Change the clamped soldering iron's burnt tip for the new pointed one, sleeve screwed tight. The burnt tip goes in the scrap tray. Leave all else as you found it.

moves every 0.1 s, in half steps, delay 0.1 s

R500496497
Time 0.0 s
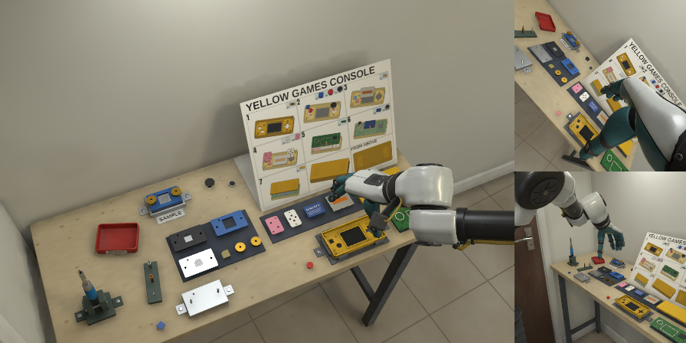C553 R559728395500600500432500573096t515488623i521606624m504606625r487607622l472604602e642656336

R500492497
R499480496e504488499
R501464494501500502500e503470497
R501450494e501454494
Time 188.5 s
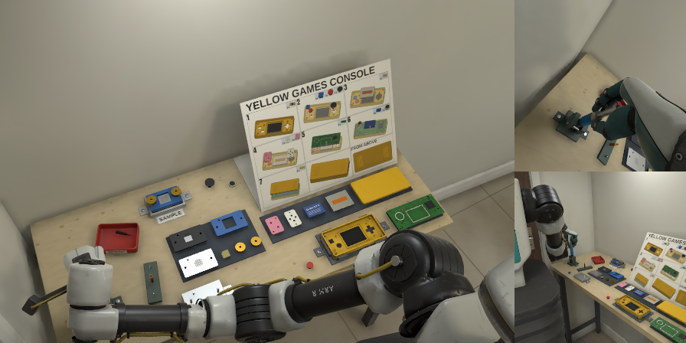C553 R421761369500600500447500585011t514534625i524559625m506559625r490542556l478541551e513738346

R504498499500394500500t500493499i500507500m500507500r500500501l500500501
R504496499500390500500t500492499i500508500m500508500r500500503l500499503
R503494497500388500500t501494499i500505500m500505500r500499503
R502494499498386501500t501498500r500498506l501498505
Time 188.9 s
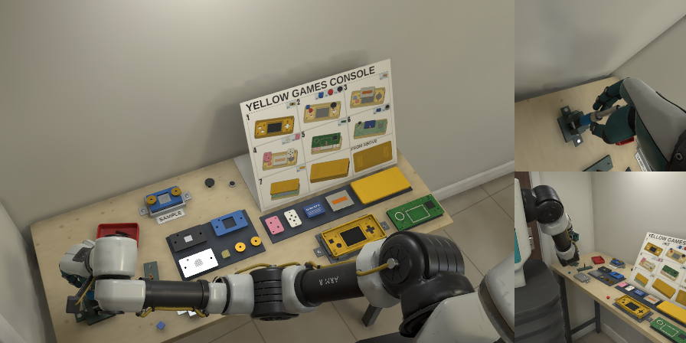C553 R422761369501600501404501529026t514526624i524567625m506567625r490542558l478541553e520740363

R502494499498390501500r500499505l500500503
R502494499498394501500r500499504l500500503
R502494499497396500500t500501500r500500502l500500502
R502494499497398500500r500500502
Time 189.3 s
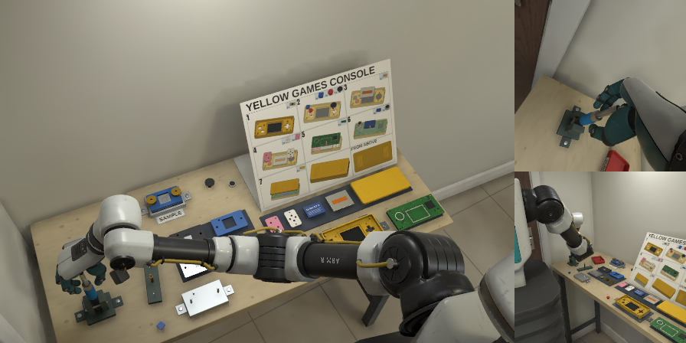C553 R422761370500600501410501456027t515526624i524567625m506568625r490540564l478540557e517732375

R502494499497408500500r500500502l500500502
R502494499497422500500
R502494499498432501500l501500501
R503494497498444501500
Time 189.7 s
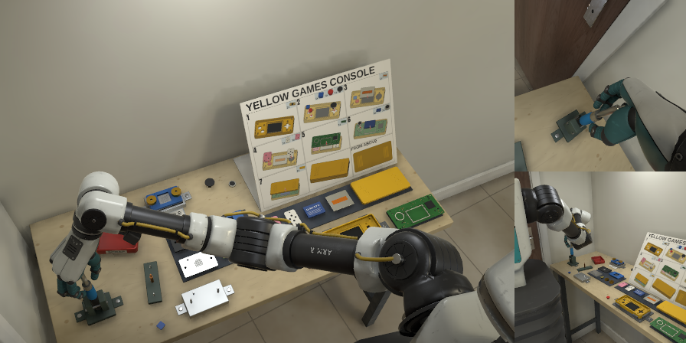C553 R421761370500600500452500412027t515526624i524567625m506568625r490540566l478540559e505719372

R505494496500466500500
Rl500499500
hold
hold
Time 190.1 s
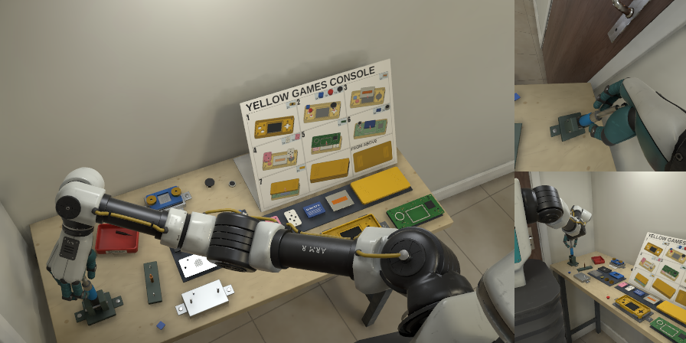C553 R421761370500600500471500404027t515526624i524567625m506568625r490540566l479539559e500714369

Rt500503500i500498500m500497500
Rt500504500i500496500m500496500
Rt500504500m500496500
Rt500504500i500496500m500496500
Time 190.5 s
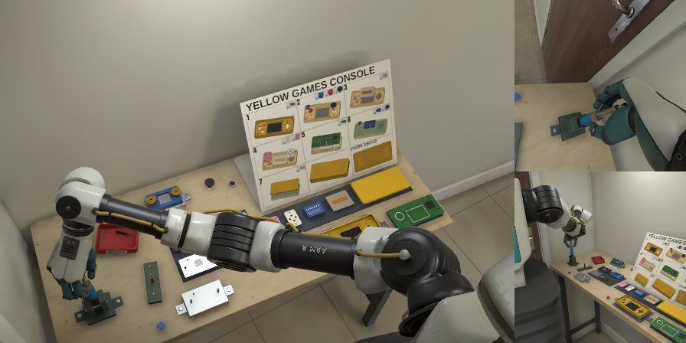C553 R421761370500600500471500404021t515529624i524565625m506565625r490540566l479539559e500714369

Rt500503500i500496500m500496500
Rt500503500i500496500m500496500
Rt500504500i500496500m500496500
Rt500504500i500501500m500496500
